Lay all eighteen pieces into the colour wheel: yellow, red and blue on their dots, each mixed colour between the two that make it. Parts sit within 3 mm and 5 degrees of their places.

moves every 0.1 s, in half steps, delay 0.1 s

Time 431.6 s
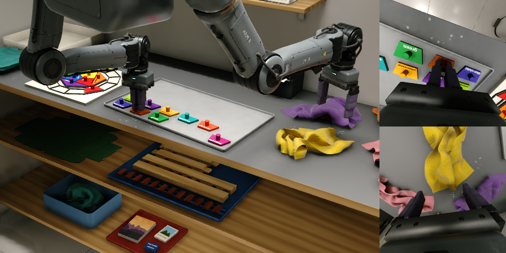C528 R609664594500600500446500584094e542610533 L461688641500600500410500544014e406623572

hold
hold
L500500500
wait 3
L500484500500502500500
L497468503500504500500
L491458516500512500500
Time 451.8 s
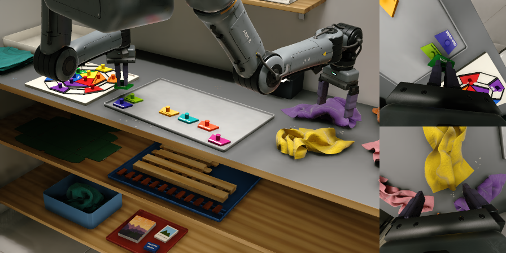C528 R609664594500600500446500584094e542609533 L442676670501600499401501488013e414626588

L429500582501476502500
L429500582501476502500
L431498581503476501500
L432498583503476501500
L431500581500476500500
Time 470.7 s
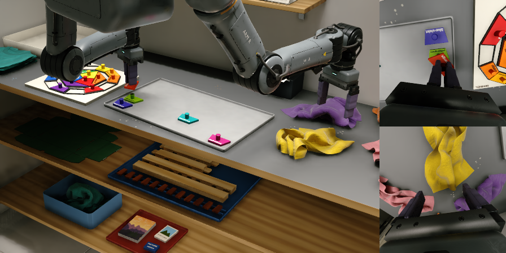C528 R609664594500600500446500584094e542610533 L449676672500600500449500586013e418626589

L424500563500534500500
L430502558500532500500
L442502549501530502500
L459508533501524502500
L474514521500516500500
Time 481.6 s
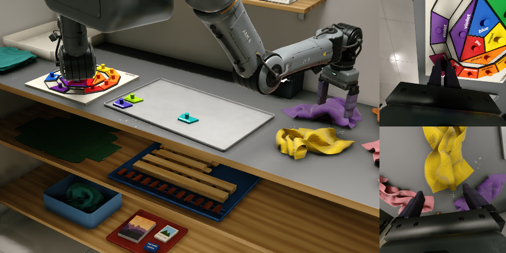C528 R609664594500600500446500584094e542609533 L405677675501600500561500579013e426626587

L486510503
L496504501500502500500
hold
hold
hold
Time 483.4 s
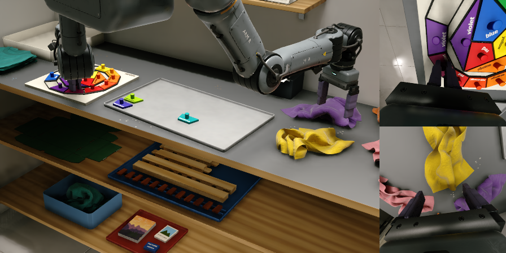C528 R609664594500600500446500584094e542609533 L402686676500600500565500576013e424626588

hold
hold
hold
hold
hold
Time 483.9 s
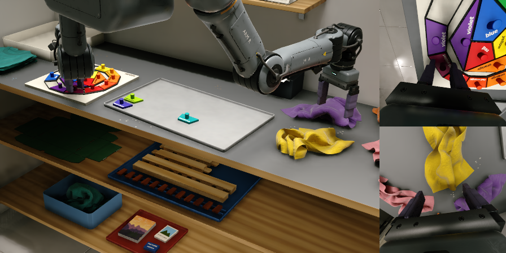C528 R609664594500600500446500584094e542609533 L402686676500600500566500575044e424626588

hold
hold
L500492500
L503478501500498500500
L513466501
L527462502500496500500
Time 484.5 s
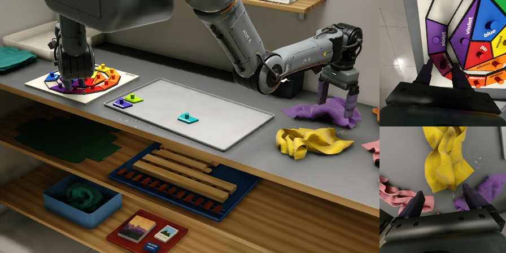C528 R609664594500600500446500584094e542609533 L403683676500600500565500576047e425626588

L549472498500494500500e497500486
L572488493500494500500e491500478
L590498483500494500500
L598500472500492500500
L597500457500492500500
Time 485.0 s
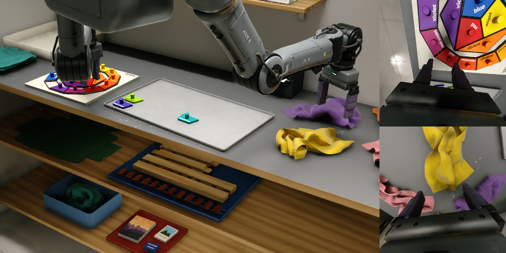C528 R609664594500600500446500584094e542610533 L419678674500600500562500579047e424626584

L589500443500492500500
L578506437499494498500
L563516436499494498500
L543520446499494498500
L526520462500496500500
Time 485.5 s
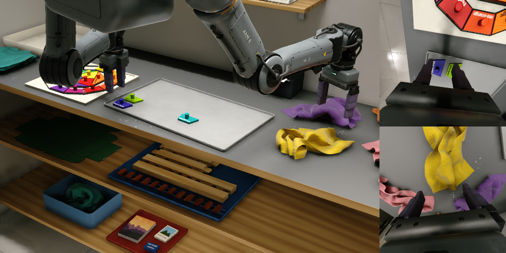C528 R609664594500600500446500584094e542610533 L442679659500600500556500583047e417624572

L515514479
L506506493
L500502500499500498500
hold
L500500500
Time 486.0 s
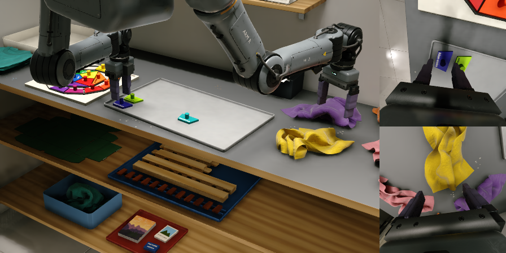C528 R609664594500600500446500584094e542610533 L445682654500600500554500584047e415623569

hold
hold
L500518500500500500460
L502536499500500500460
L502528499500500500460
L500512500
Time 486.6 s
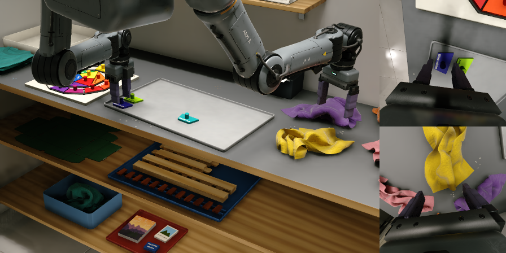C528 R609664594500600500446500584094e542610533 L446687654500600500555500584039e415623569

L500504500500500500468
hold
hold
L500500500
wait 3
L500484500500498500500
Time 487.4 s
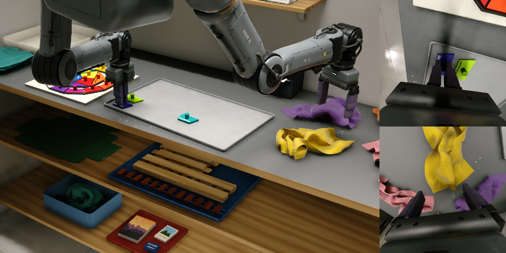C528 R609664594500600500446500584094e542610533 L446688654500600500555500584013e415623569

L498468501500494500500
L496460506500486500500
L491456510500478500500
L485462517500472500500
L479474523500466500500
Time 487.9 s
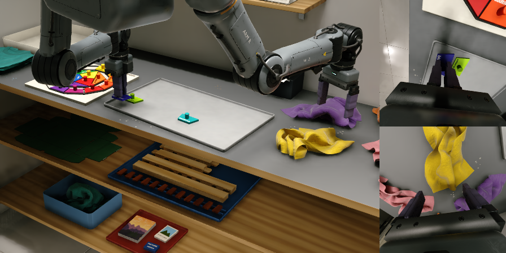C528 R609664594500600500446500584094e542610533 L445679655500600500546500589013e415623569

L477486529500464500500
L475496529500464500500e497506525
L472500528501464502500e494504524
L472500528501464502500e500504522
L472500526500464500500e503504523
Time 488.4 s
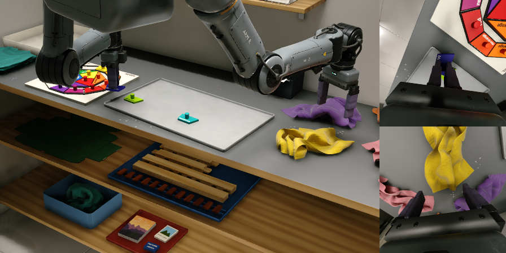C528 R609664594500600500446500584094e542610533 L438676662500600500513500599013e416625574

L472500526500462500500
L470500527500462500500
L469500525500464500500
L471500524500464500500
L468500523500464500500
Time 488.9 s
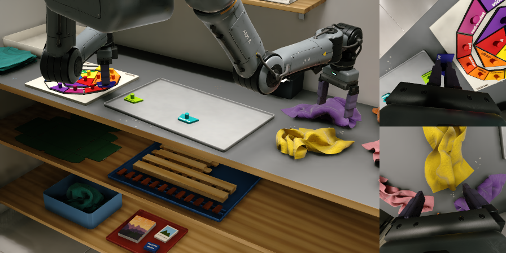C528 R609664594500600500446500584094e542610533 L430676669500600500478500598013e417626581

L468500523500464500500
L468500523501464502500
L468500521501464502500
L468500521500464500500
L467500520500464500500
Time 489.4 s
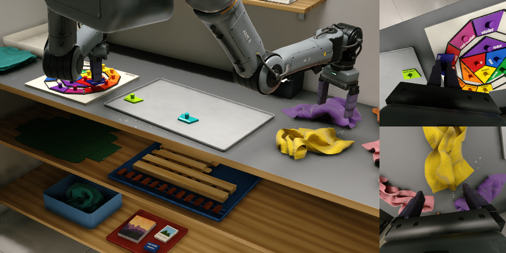C528 R609664594500600500446500584094e542610533 L420676676500600500443500582013e417626588

L465498520500464500500
L464500519500464500500
L467500520500464500500
L466500518500462500500
L465500516500462500500
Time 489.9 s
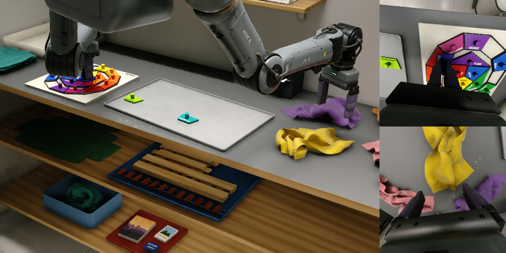C528 R609664594500600500446500584094e542610533 L412676681500600500420500560013e416626593

L464500517500464500500
L464498517501464502500
L463498515501464502500
L462500513500464500500
L464500512500464500500
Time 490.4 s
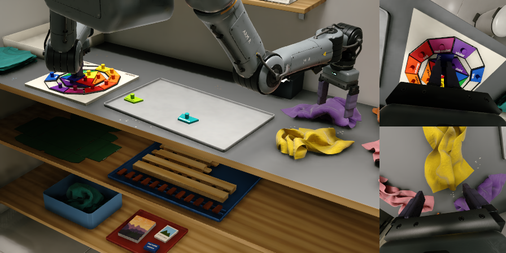C528 R609664594500600500446500584094e542610533 L402676686500600500404499528013e414626599

L464500512500464500500
L462500513500464500500
L463500510500464500500
L463500510500464500500
L462500508500464500500
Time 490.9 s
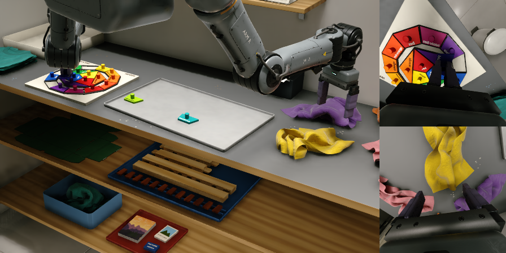C528 R609664594500600500446500584094e542610533 L392676689500600500400500493013e412625605

L461500509500464500500
L462500508500464500500
L466500507500464500500
L472502505501468502500
L479510502501476502500
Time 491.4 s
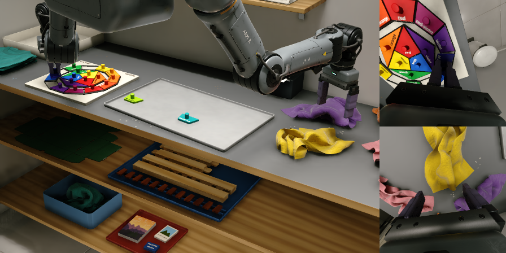C528 R609664594500600500446500584094e542610533 L381676691500600500410500456013e410623612

L487516501500484500500
L494510502500492500500
hold
L500500500
hold
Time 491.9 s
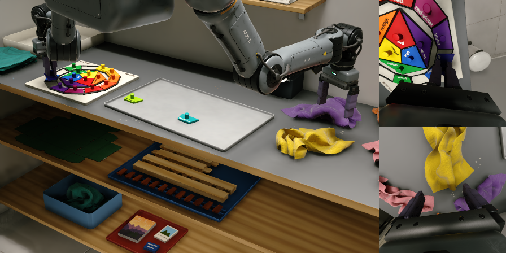C528 R609664594500600500446500584094e542610533 L378678692500600500415500447013e411623613

hold
hold
L500516500
L500532500500498500500
L502532499
L500522500500500500500
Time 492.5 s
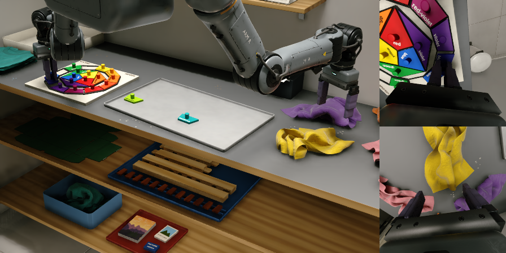C528 R609664594500600500446500584094e542610533 L378683692500600500415500447013e415623615

L500516500
L500512500
hold
hold
L500502500500500500534
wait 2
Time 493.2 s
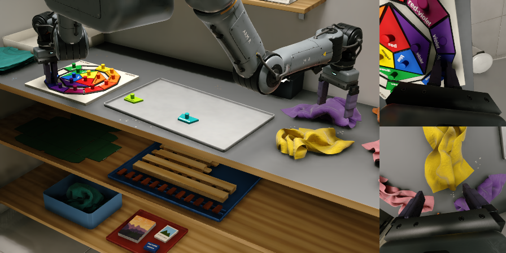C528 R609664594500600500446500584094e542610533 L378686692500600500415500447013e416623615

hold
hold
hold
L500496500
L502484499500502500500
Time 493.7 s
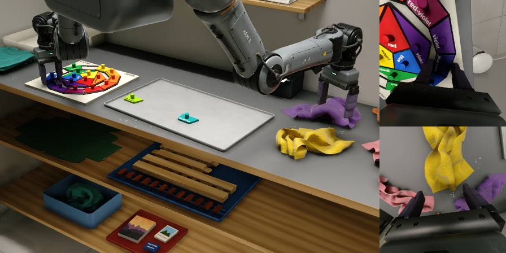C528 R609664594500600500446500584094e542610533 L378686692500600500415500447047e416623616

L504470499500506500500
L515462494500512500500
L531464486500520500500
L554480474500530500500e488508459
L573494467500536500500e499510453
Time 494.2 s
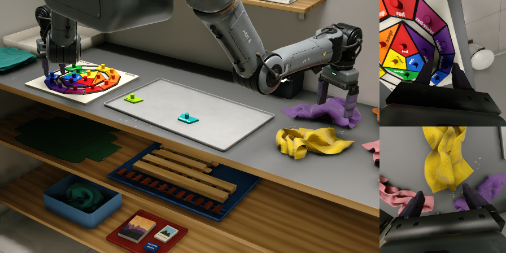C528 R609664594500600500446500584094e542609533 L385678689500600501408500461047e411624608

L586500462499538498500e506510444
L591502459497538499500e507508441
L591502457500538500500e504504445
L593500457500536500500e501502448
L593500457499536498500e499500453
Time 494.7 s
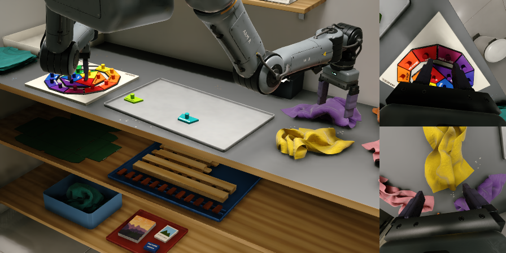C528 R609664594500600500446500584094e542609533 L407678678500600501400500493047e412626595

L593500457499538498500
L590500456500538500500
L590500456500538500500
L592500455499538498500
L592500455499536498500
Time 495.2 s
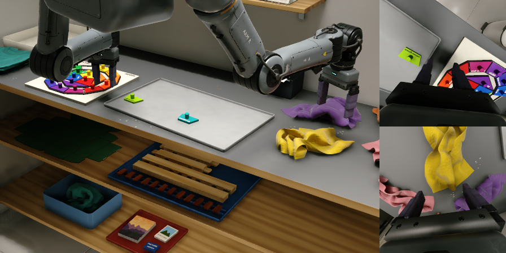C528 R609664594500600500446500584094e542609533 L436678665500600500405500532047e409625583

L591500453500536500500
L588500452500538500500
L589500454499538498500
L591500453499538498500
L591500453500538500500
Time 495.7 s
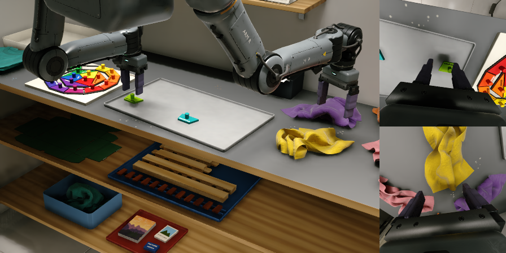C528 R609664594500600500446500584094e542609533 L461678651500600500423500564047e405624585

L588500452500536500500
L588498450499536498500
L588498450499538498500
L590500449499538498500
L586502451500536500500
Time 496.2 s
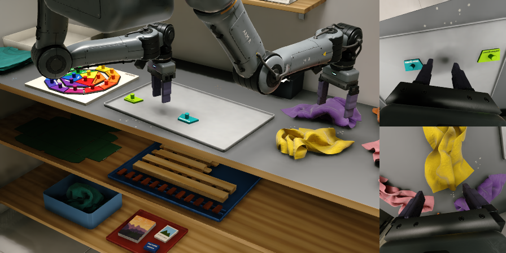C528 R609664594500600500446500584094e542609533 L483678639500600500447499585047e408625591

L577508454500536500500
L564516461499534498500
L546520471497526499500
L529518482499516498500
L514512492500508500500
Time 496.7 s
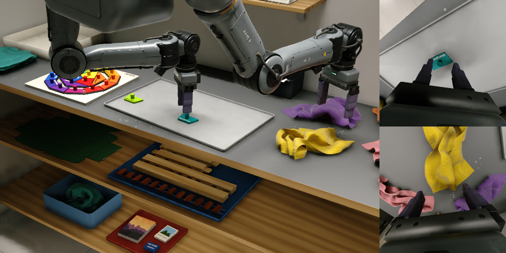C528 R609664594500600500446500584094e542609533 L500681628500600500474500597047e418626594

hold
hold
hold
hold
L500518500500500500460
L499536498500500500460
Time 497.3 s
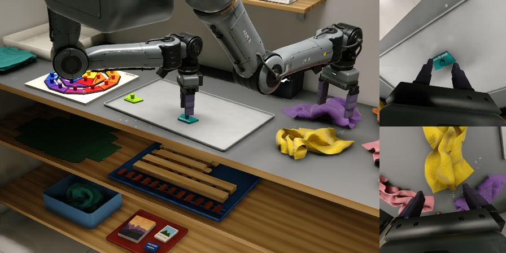C528 R609664594500600500446500584094e542609533 L501682628500600500476500597047e419626594

L499528498500500500460
L500512500
hold
L500500500500500500466
hold
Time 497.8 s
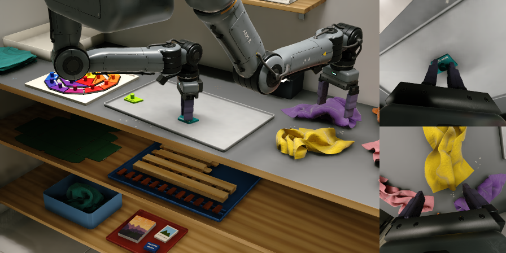C528 R609664594500600500446500584094e542609533 L501688628500600500476500597014e420627591

L500500500
hold
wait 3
L498484501500498500500
L497468503499496498500
L485460512500490500500
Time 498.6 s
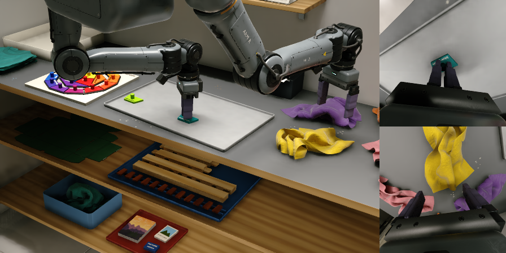C528 R609664594500600500446500584094e542609533 L501685628500600500475500597013e419626592

L471458520500482500500
L452462536500476500500e470498516
L435474547500472500500
L424486558500470500500
L419496560500470500500
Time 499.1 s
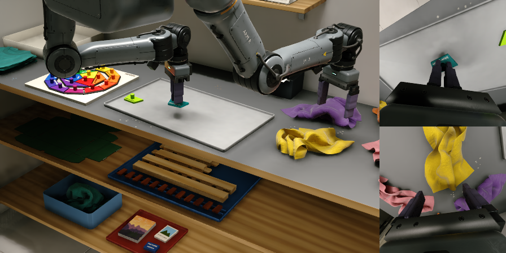C528 R609664594500600500446500584094e542610533 L491676636501600500459500591013e413626594

L419500562501470502500
L417502563501468502500
L417502563501470502500
L417500563500470500500
L417500563500470500500
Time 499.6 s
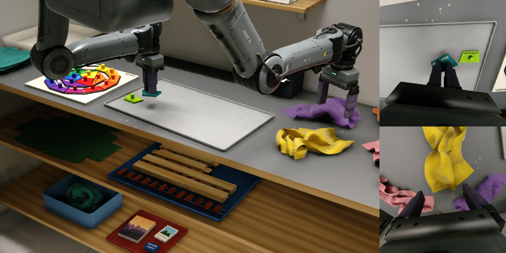C528 R609664594500600500446500584094e542610533 L468676653501600500434500575013e408625589

L417500563501470502500
L418500565501470502500
L418500565501470502500
L417500563500470500500e510502530
L417500563500468500500e510500537
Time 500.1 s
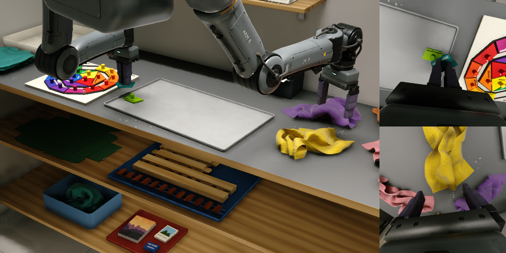C528 R609664594500600500446500584094e542610533 L445676670500600500415500553013e412626590

L418500565501468502500
L418500565501470502500
L417500563501470502500
L417500563501470502500
L417500563500470500500
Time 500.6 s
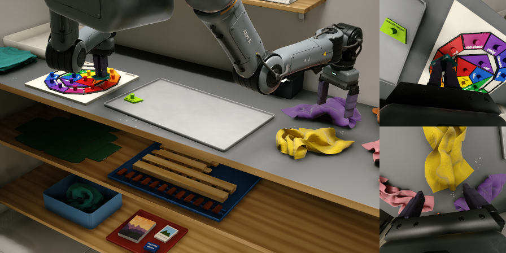C528 R609664594500600500446500584094e542610533 L422676688500600500403500525013e416626602

L417498563500470500500
L417498563501470502500
L417500563501470502500
L417500563501470502500
L419498562503470501500
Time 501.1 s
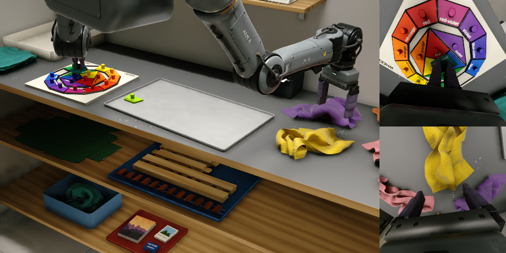C528 R609664594500600500446500584094e542610533 L397676707500600499400500494013e415619625

L428500557502470499500
L439504548500474500500
L456510535501480502500
L471514520501486502500
L488510507
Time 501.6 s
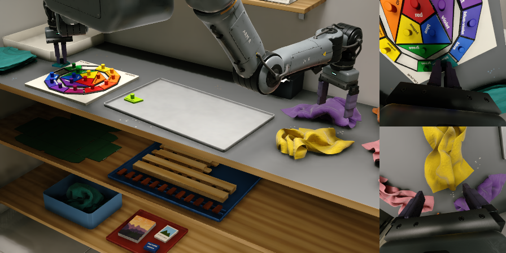C528 R609664594500600500446500584094e542610533 L381678720501600500405501470013e413610641

L497504503500498500500
L501500502
hold
hold
hold
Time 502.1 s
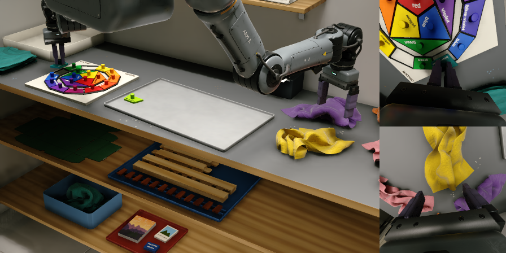C528 R609664594500600500446500584094e542610533 L380678721501600500405501468013e413609641

hold
L499516498
L499530498
L500530500
L500524500
L500516500
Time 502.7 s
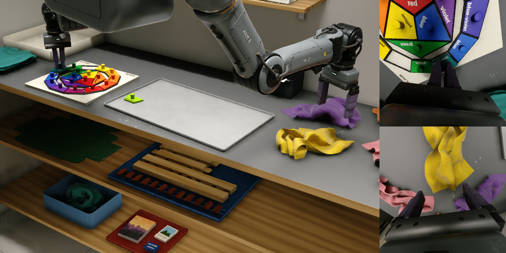C528 R609664594500600500446500584094e542610533 L380684720501600500405501468013e414609643

L500510500
L500504500
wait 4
L499502498
hold
hold
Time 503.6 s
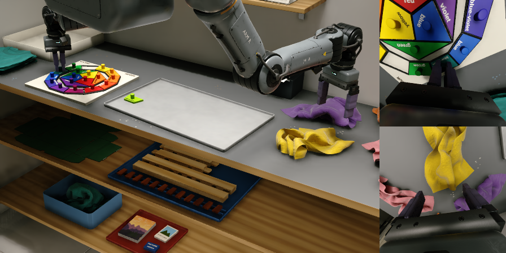C528 R609664594500600500446500584094e542610533 L380686720501600500405501468013e414608643

L499502498500500500534
hold
hold
hold
hold
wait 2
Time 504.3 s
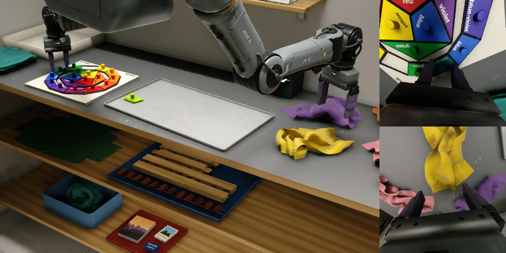C528 R609664594500600500446500584094e542610533 L379686720501600500405500468047e414609643

L500500500
L500492500
L502478499500502500500
L509466494500508500500
L517462484501514502500
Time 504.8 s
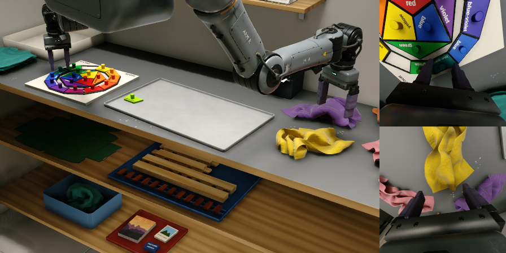C528 R609664594500600500446500584094e542610533 L380682720501600500404501471047e414610641

L536472471500522500500
L556490456500528500500
L571500446500532500500
L580502440498532501500
L581502440498532501500
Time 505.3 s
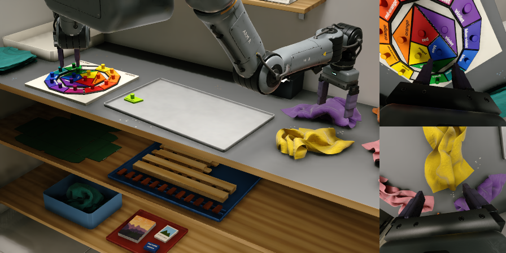C528 R609664594500600500446500584094e542610533 L396678708499600500400499497047e416620623

L581502440499532498500
L581502438499532498500
L581502440500532500500e500514440
L581500440500532500500
L580500440499532498500
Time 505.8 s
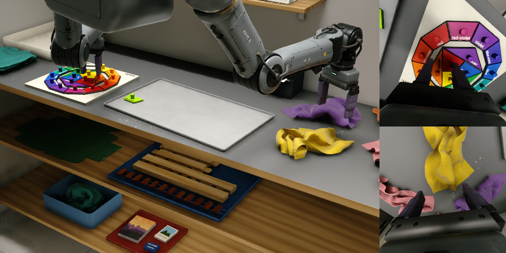C528 R609664594500600500446500584094e542609533 L417678692499600501403499524047e417625607

L579502438499532498500
L581500440500532500500
L581500440500532500500
L580500440497532499500
L577506444497532499500
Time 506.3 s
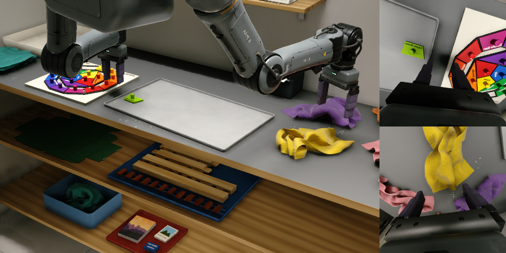C528 R609664594500600500446500584094e542609533 L439678675500600501415499553047e415626593

L568514449500530500500
L553520460500524500500
L535520475499518498500
L519514488499512498500
L507506495
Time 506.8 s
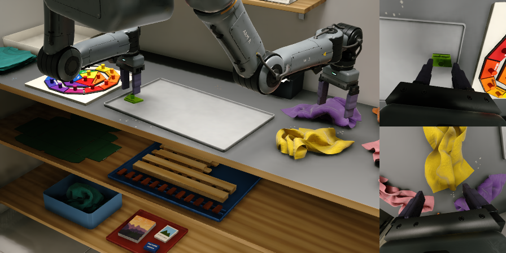C528 R609664594500600500446500584094e542609533 L453682665500600500430500571047e414626586

hold
hold
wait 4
L501500502
hold
hold
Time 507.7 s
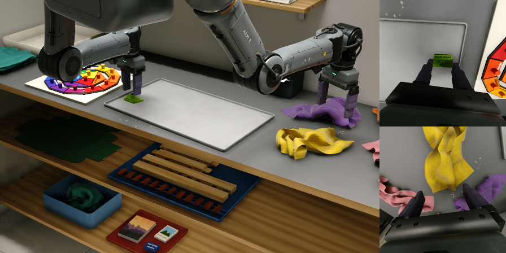C528 R609664594500600500446500584094e542609533 L454682664500600500430500572047e415626586

hold
L500518500500500500460
L500534500500500500460
L502528499500500500460
L503512501
